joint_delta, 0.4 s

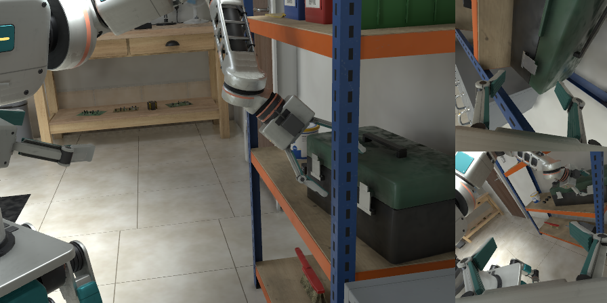R joints 50 26 -19 114 -105 96 -58, 509 -47 350, -15 95 -26, 96 8 -27, 144. L joints -46 147 32 96 -148 60 -153, 783 417 189, 63 36 -69, 44 57 70, 105. Torso joints 147. Camera 1193 -513 551, -57 76 -30, 81 58 -5

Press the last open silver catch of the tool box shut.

R499500500499500500499501 L527507505630437609553539
